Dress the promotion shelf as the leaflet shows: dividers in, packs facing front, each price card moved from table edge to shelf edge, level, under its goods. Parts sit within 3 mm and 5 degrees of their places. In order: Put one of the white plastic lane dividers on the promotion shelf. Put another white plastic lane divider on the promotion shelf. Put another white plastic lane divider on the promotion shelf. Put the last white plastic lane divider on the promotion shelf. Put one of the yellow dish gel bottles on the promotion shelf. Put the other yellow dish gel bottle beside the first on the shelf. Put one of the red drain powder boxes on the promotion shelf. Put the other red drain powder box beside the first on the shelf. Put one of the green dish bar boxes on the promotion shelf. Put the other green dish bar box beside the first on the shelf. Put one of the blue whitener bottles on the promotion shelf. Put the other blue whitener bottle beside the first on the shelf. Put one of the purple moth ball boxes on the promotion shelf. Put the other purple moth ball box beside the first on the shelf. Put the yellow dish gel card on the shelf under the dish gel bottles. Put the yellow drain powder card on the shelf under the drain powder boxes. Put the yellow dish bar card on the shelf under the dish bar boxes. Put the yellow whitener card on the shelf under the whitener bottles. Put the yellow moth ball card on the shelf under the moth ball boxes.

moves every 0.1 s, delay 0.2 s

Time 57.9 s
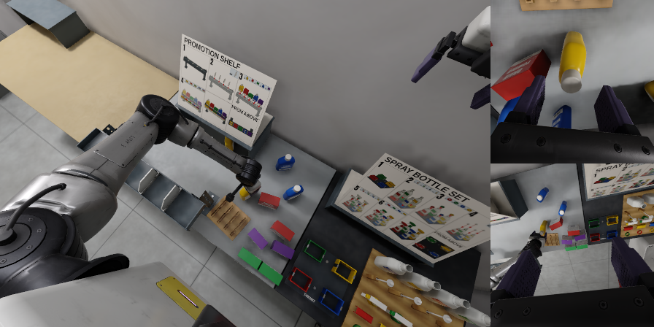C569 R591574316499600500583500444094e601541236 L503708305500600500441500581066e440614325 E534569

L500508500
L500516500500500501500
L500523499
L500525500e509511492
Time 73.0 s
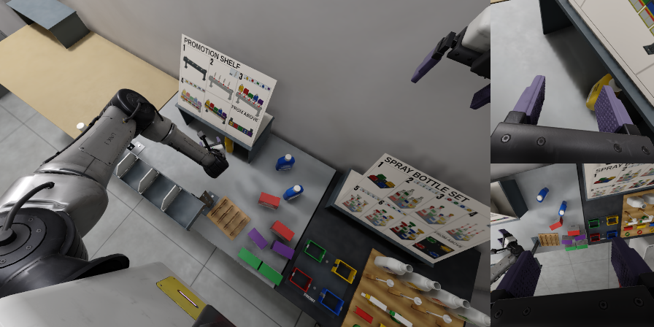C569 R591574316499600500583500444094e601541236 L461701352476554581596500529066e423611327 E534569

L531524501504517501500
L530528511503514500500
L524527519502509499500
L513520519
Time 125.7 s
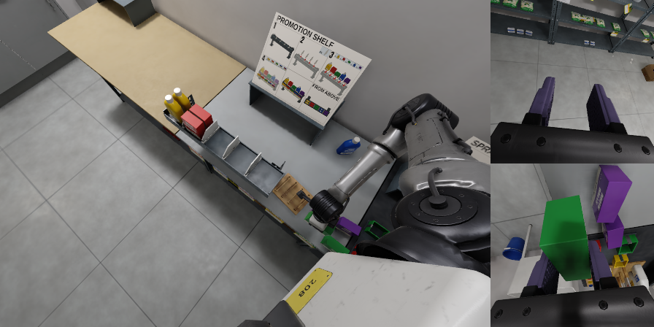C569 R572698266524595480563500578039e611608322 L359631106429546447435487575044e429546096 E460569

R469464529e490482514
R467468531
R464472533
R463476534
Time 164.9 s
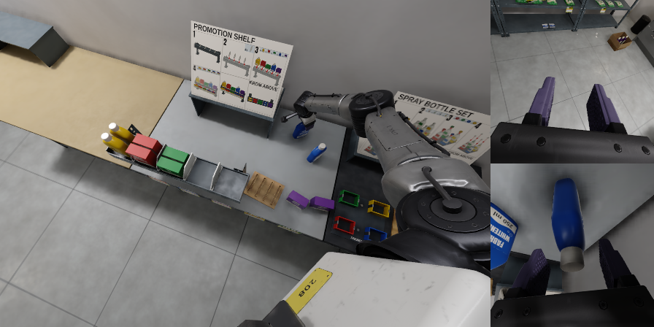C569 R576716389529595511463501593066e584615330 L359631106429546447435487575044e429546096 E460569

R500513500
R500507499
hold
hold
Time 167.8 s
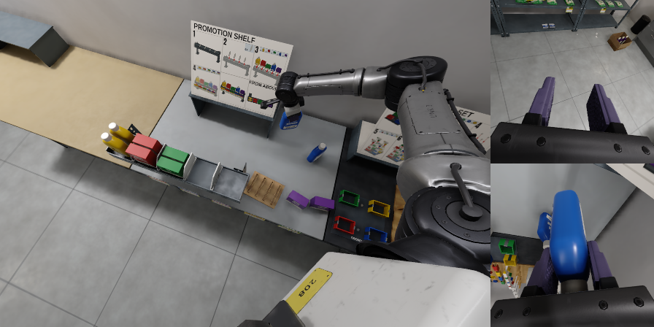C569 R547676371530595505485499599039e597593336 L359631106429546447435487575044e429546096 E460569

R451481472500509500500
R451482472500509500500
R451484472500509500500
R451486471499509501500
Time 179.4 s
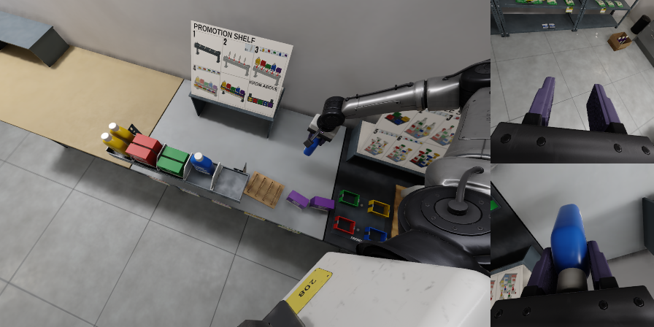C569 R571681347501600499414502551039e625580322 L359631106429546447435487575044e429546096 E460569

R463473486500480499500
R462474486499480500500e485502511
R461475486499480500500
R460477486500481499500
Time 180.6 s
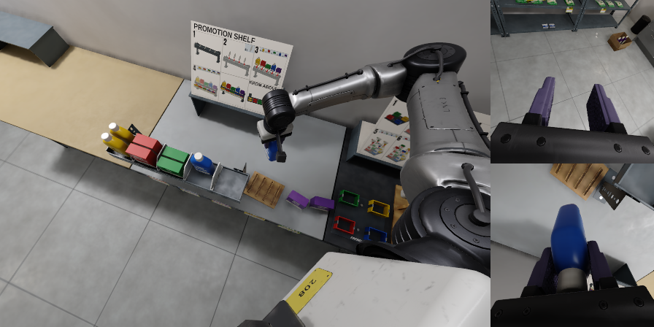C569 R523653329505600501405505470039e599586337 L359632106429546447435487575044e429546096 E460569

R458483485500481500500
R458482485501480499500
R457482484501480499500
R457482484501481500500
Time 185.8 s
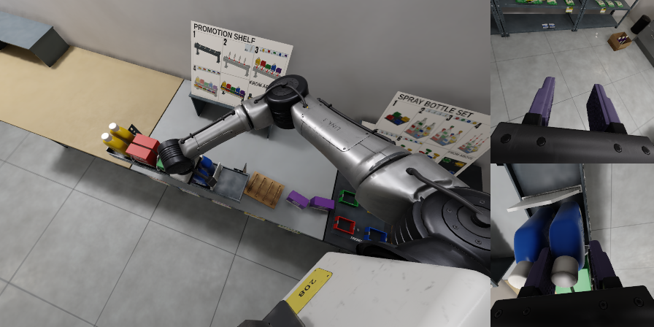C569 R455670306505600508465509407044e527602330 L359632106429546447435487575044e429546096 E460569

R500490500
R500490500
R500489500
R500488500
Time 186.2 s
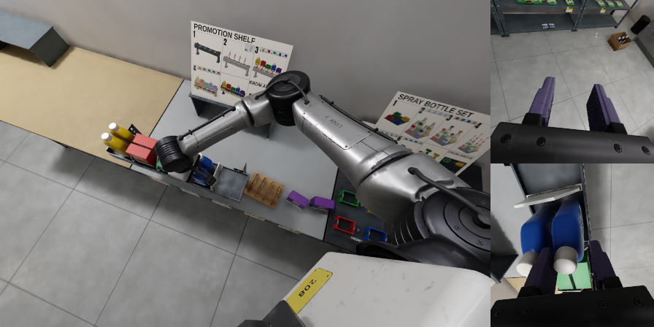C569 R455665306505600508465509407044e527600331 L359632106429546447435487575044e429546096 E460569

R501487501
R506484507500501500500
R513481516500502500500
R523484529500506500500
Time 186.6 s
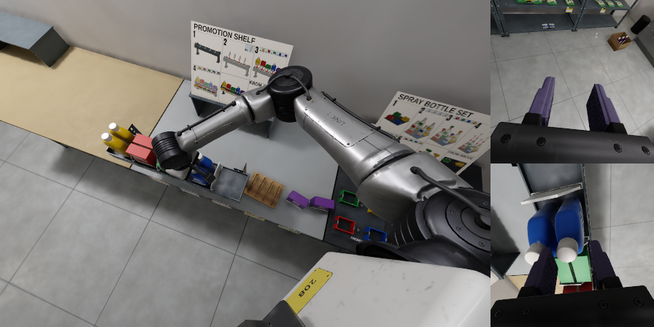C569 R455660307505600508465509407044e527597332 L359632106429546447435487575044e429546096 E460569

R530492538500511500500
R533499540500515500500
R531501537499517500500
R527502532499519500500
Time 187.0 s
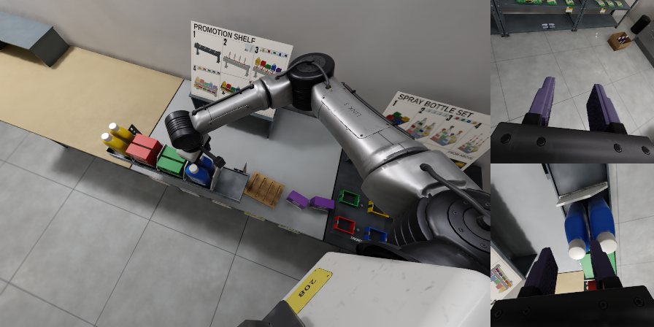C569 R465655320505600507454509411044e538593338 L359632106429546447435487575044e429546096 E460569

R524502529500520500500e524497505
R522502527500520500500e522496504
R521502527500519500500e522497503
R521502526500519501500
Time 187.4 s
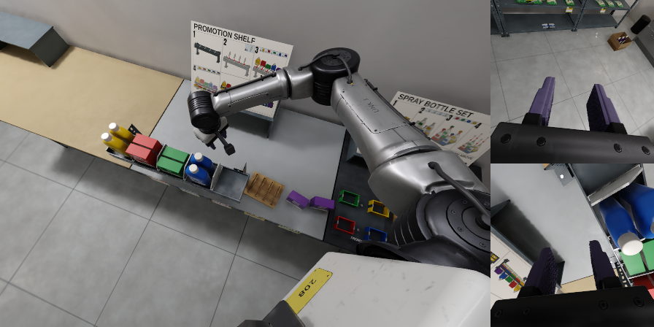C569 R477655333507600505432508427044e552593341 L359632106429546447435487575044e429546096 E460569

R521502526500519501500
R522502526499519500500
R522502525499519500500
R523502524500519501500
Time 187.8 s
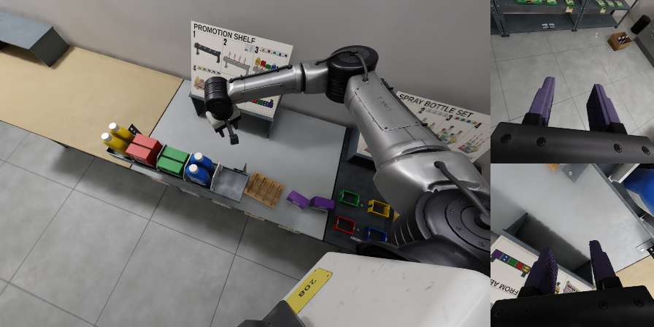C569 R484656343507600503416507447044e561592342 L359632106429546447435487575044e429546096 E460569

R524502523500519501500
R525502522500519500500
R526502520500519500500
R528503517500519500500
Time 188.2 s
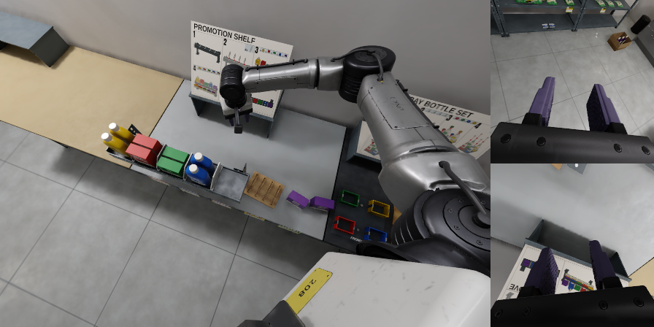C569 R495657354506600500403506476044e570592342 L359632106429546447435487575044e429546096 E460569

R530503514500519501500
R531502510501520501500e527494497
R533503504501520500500
R533503498500519500500
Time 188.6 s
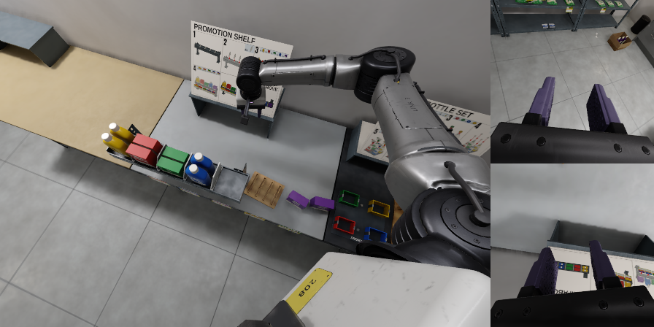C569 R507658361505600498400505504044e580591341 L359632106429546447435487575044e429546096 E460569

R532503492500519501500
R529503486500519501500
R527503482500519501500
R525503479500519500500
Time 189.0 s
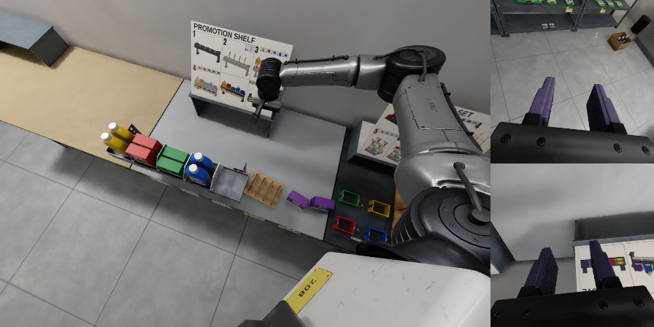C569 R521659360504600498406505533044e592589338 L359631106429546447435487575044e429546096 E460569

R524503476500519500500
R521502474500519501500
R519502472500519501500
R517502472500519500500
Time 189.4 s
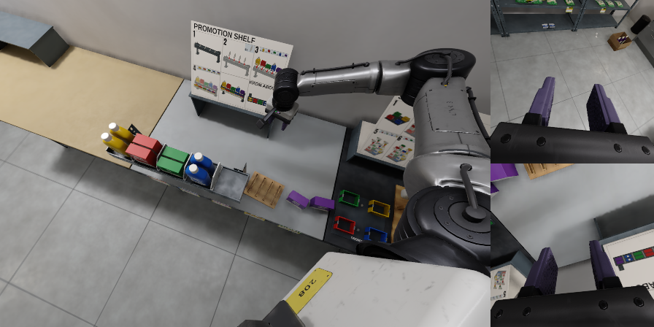C569 R531660352503600497416504555044e604587334 L359631106429546447435487575044e429546096 E460569

R516502471500519500500
R516503471500519500500
R516504470500519500500
R515505470500519501500
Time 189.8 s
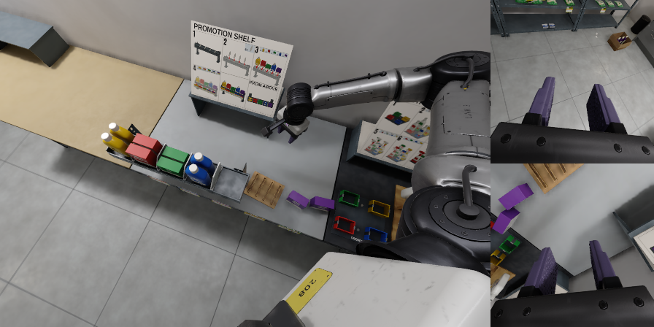C569 R539661338501600497438503578044e613585330 L359631106429546447435487575044e429546096 E460569

R514507471500519501500
R514509472500520500500
R514511472500520500500
R514513472500519500500
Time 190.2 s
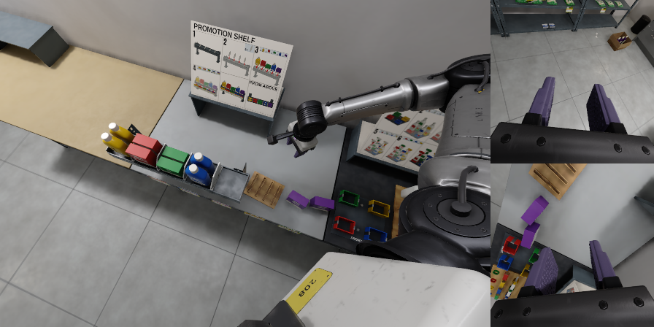C569 R545663327500600498459502591044e619583326 L359631106429546447435487575044e429546096 E460569

R514516473500519500500
R513518476500519500500
R512520477500519500500
R511523478500519500500e500507499
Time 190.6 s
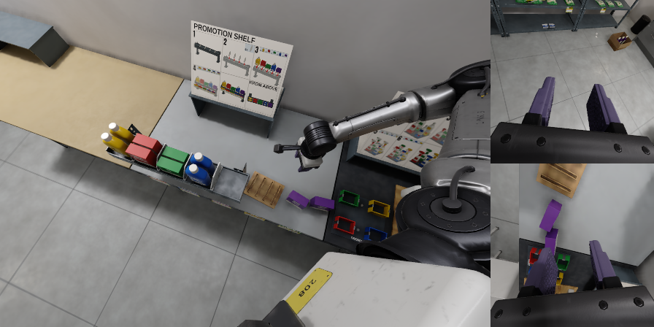C569 R552670314500600498490502600044e623584323 L359631106429546447435487575044e429546096 E460569

R510525479500520500500e497510500
R508527482500520500500
R508530483500519500500
R508535485501519500500
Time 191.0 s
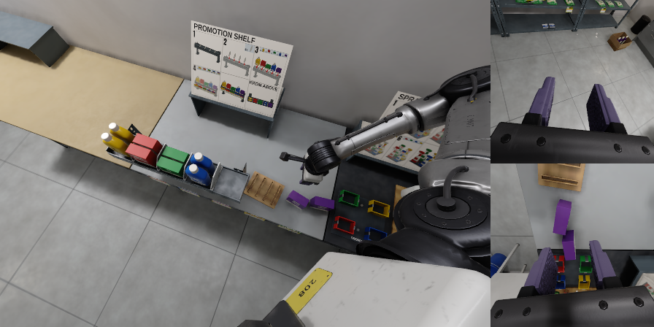C569 R556679305500600499519501598044e622587322 L359631106429546447435487575044e429546096 E460569

R508541485500519500500
R507547486500517500500
R506551489500513500500
R504552492500508500500
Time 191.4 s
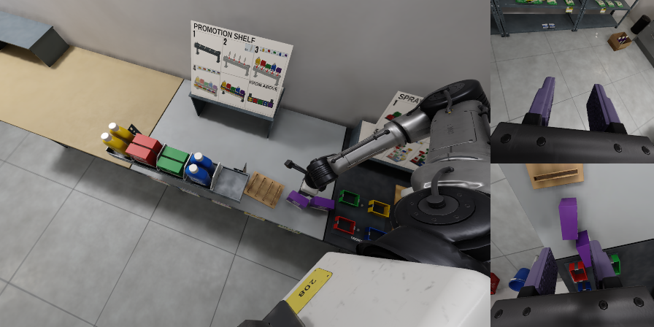C569 R560696299500600499546501589044e620596321 L359631106429546447435487575044e429546096 E460569

R502551495500504500500
R501541497e484525495
R501529499
R500515501
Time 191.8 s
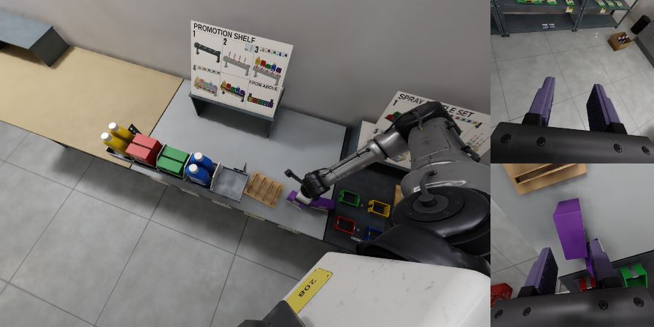C569 R561718295500600500555500584044e614611318 L359631106429546447435487575044e429546096 E460569

hold
hold
hold
R500501500500500500522
R500503500
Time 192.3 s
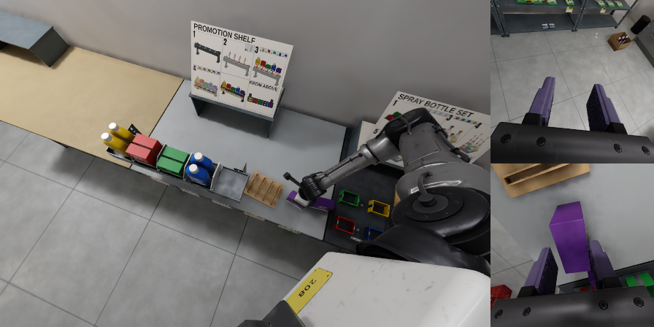C569 R561723295500600500555500584044e611616317 L359632106429546447435487575044e429546096 E460569

R501504500
R501503501
R501503500
R500503500500500499500
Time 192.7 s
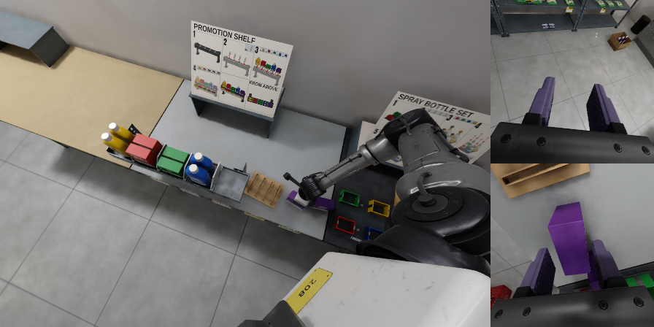C569 R562725295500600500555500584056e611616317 L359632106429546447435487575044e429546096 E460569

R500506500
R500508500
R500511500
R500511500
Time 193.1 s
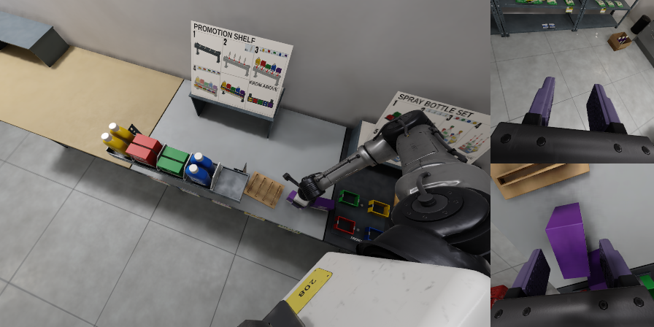C569 R562726296501600500555500584066e610617316 L359632106429546447435487575044e429546096 E460569

R500507500
hold
hold
R500500500500500500460
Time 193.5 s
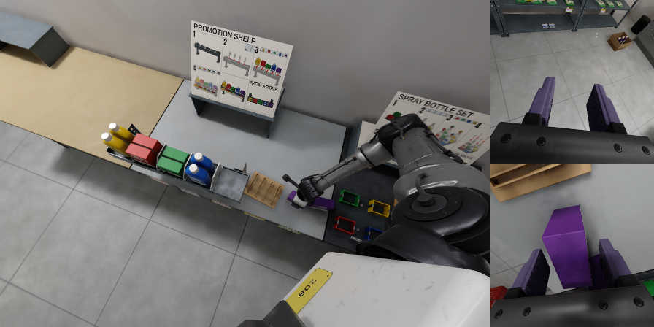C569 R562730295501600500555500584066e608620315 L359632106429546447435487575044e429546096 E460569

R500500500500500500460
R500500500500500500460
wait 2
R500500500500500500460
R500500500500500500460
R500500500500500500460
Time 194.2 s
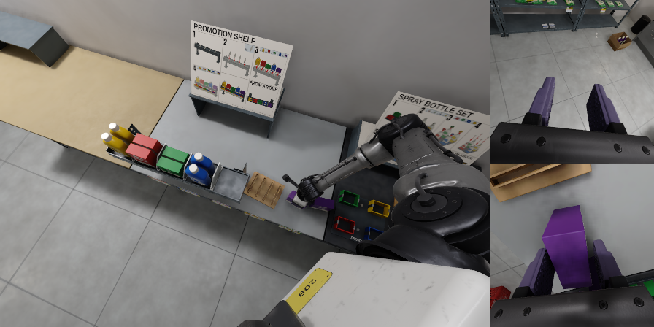C569 R562730295501600500555500584048e608620315 L359632106429546447435487575044e429546096 E460569

R500499501
R499492504
R498483510
R495476525
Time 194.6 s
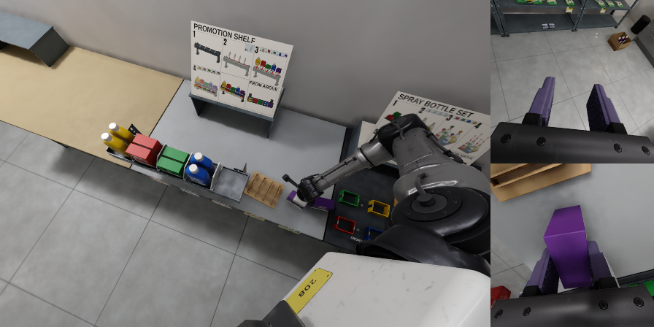C569 R562730296501600500555500584038e608620315 L359632106429546447435487575044e429546096 E460569

R491474538
R488475547500499500500
R487478550500498500500
R487479551500497500500
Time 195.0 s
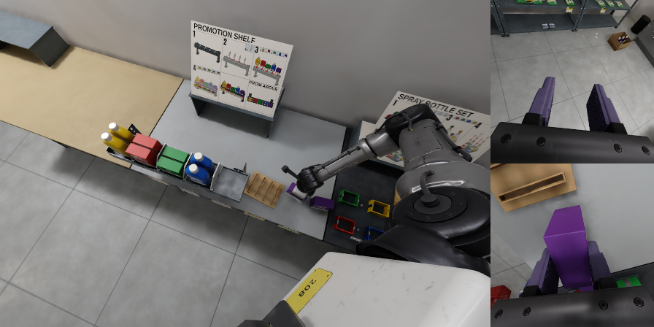C569 R559721305501600500555500584038e610613320 L359632106429546447435487575044e429546096 E460569

R487479551501497500500e492483514
R488479552501497500500
R487479551
R486479550500498500500
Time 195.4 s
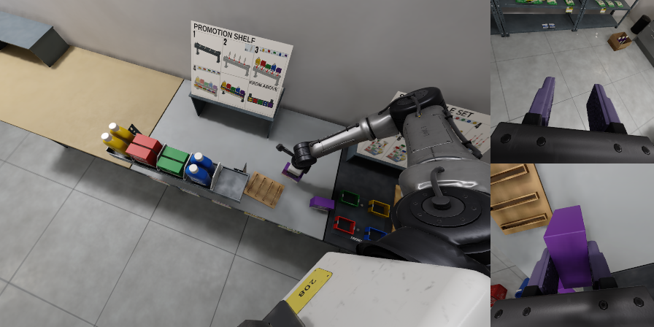C569 R554712326501600500552500586038e608605326 L359632106429546447435487575044e429546096 E460569

R485478549500497500500
R481475547500497500500
R477472543501497500500
R471468534
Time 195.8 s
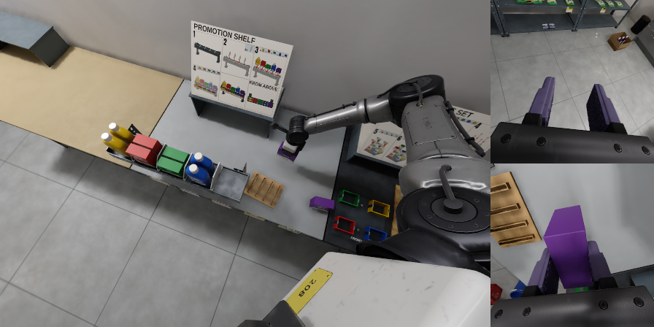C569 R548703348500600500548500588038e604600330 L359632106429546447435487575044e429546096 E460569

R467465523500498500500e481490512
R462464506500497500500
R460465492500497500500
R461469477500497500500
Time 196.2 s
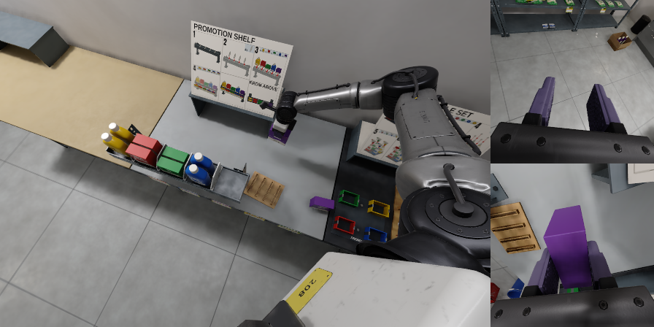C569 R536690362500600500545500589038e597597334 L359632106429546447435487575044e429546096 E460569

R464472469500498500500
R466475464500498500500
R467478460500497500500
R468480458500497500500e479499506
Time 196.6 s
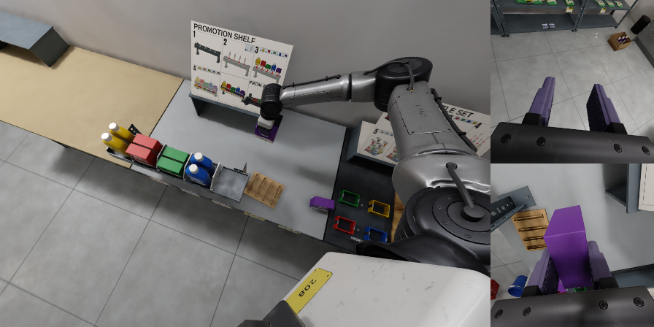C569 R520676354500600500541499591038e591594337 L359632106429546447435487575044e429546096 E460569

R469482456499497500500
R469484456
R468487455499498500500
R467493455500498500500
